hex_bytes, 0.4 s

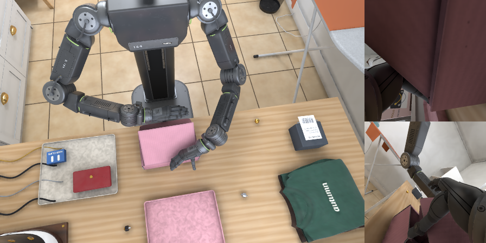R -3 906 375, 68 73 -7, 72 -65 24, 81, tips 13 -22 97, 18 100 98, 3 101 99, -11 101 95, -23 97 79. L 29 972 174, -18 70 -69, 98 19 -7, 81, tips 13 9 103, 17 -86 105, 3 -90 105, -10 -90 102, -24 -88 86. Base. Camera 1035, 2 93 37, 100 -2 0

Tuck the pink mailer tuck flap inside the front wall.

7FD7FE7FB800800800000800800800800800800800800800800800800800800800800800800800800800005800800800800800800800800800800800800800800800800800800
